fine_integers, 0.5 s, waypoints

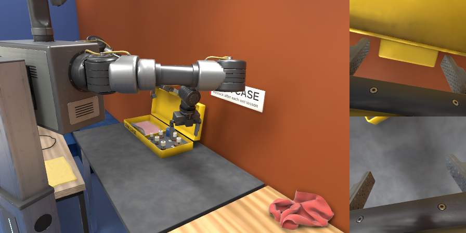R 453 -314 966, 15 19 -97, 79 -61 0, 110. L 780 -53 1065, 78 -37 -50, 43 90 0, 110. Base. Camera -433 -839 1427, 79 51 -34, 55 -84 1
45303,-31450,96627,-27014,-13355,-3312,11000,78029,-5256,106504,4597,20534,-2697,11000,0,0,0

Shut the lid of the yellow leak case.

45303,-31457,96623,-27014,-13353,-3311,11000,78092,-5207,106525,4592,20531,-2696,9331,1,0,-1
